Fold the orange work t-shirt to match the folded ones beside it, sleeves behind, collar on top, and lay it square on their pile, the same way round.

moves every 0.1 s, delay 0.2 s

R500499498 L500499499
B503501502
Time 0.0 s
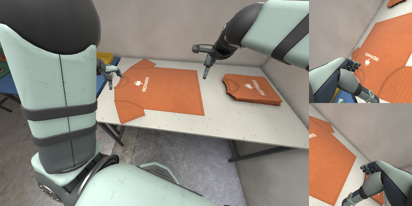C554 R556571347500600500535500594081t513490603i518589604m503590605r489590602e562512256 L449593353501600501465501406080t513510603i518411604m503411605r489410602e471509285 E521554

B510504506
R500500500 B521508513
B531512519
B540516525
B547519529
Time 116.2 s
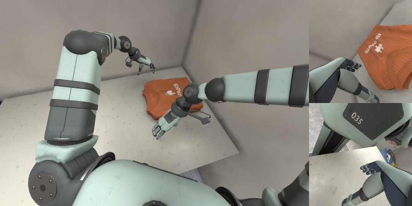C556 R512609287500600500415500447081t512489603i517588605m503589606r489590602e574518266 L487609380500600500403500474080t513511603i517415605m504411605r489410602e454537315 E515556

R499499498 B436529502
B438528501
B441526501
L502500500 B445525501
B450522501
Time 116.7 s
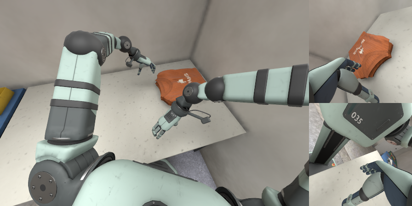C556 R512609287500600500415500447081t512489603i517588605m503589606r489590602e575518267 L487609380500600500403500474080t513511603i517415605m504411605r489410602e454538315 E515556

B457519501
B465515501
B476511500
B485507500
hold
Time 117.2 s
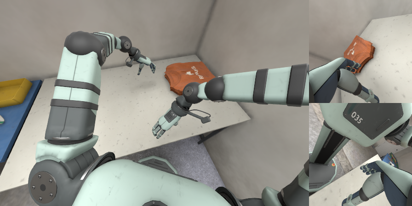C556 R512609288500600500415500447081t512489603i517588605m503589606r489590602e575518268 L487609381501600500403501474080t513511603i517415605m504411605r489410602e455538316 E515556

hold
hold
hold
hold
hold
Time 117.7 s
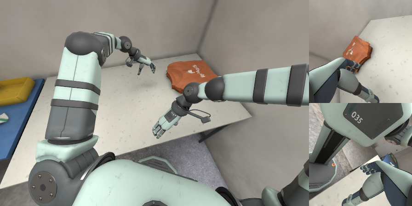C556 R512610287500600500415500447081t512489603i517588605m503589606r489590602e574518266 L487610380500600500403500474080t513511603i517415605m504411605r489410602e453538315 E515556

hold
hold
hold
hold
hold
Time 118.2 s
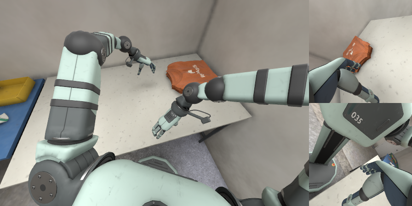C556 R512609287500600500415500447081t512489603i517588605m503589606r489590602e574518266 L487609380500600500403500474080t513511603i517415605m504411605r489410602e454538315 E515556

hold
hold
hold
hold
hold
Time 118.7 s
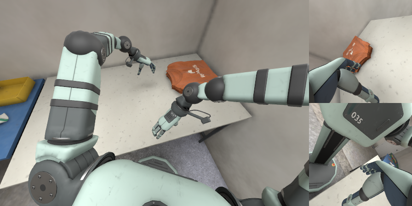C556 R512609287500600500415500447081t512489603i517588605m503589606r489590602e574518266 L487609380500600500403500474080t513511603i517415605m504411605r489410602e454538315 E515556

hold
hold
hold
hold
hold
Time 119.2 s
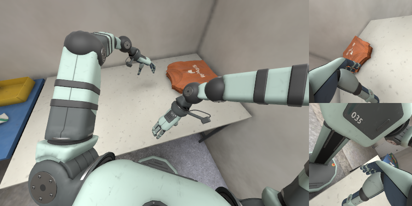C556 R512609287500600500415500447081t512489603i517588605m503589606r489590602e574518266 L487609380500600500403500474080t513511603i517415605m504411605r489410602e454538315 E515556

done
